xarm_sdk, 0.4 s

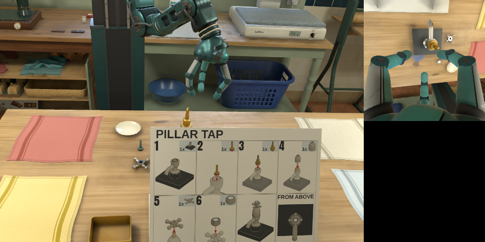R 557 225 248, 19 -14 -97, -59 -81 0, 64, tips 0 -40 152, 35 20 152, -35 20 152. Base. Camera 1394 -32 716, -81 19 -55, 19 98 7
arm.set_servo_cartesian([557.1, 225.4, 247.8, -180.0, -13.8, -36.2])
arm.set_gripper_position(366)
arm.move_thumb(0.0, -40.2, 152.1)
arm.move_index(34.5, 19.9, 151.9)
arm.move_middle(-34.9, 20.1, 152.2)
base.move(0.0, 0.0, 0.0)

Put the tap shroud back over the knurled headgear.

arm.set_servo_cartesian([543.9, 256.6, 202.4, -183.4, -22.4, -19.6])
arm.set_gripper_position(367)
arm.move_thumb(0.0, -40.3, 152.1)
arm.move_index(34.7, 20.0, 151.8)
arm.move_middle(-35.3, 19.8, 152.2)
